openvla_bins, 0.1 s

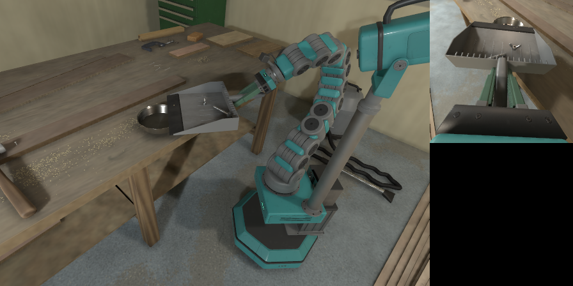R 75 -147 849, -81 53 27, -18 -65 74, 22. Camera 1363, 6 -75 -66

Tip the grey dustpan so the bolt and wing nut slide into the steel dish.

127 126 126 128 132 123 1
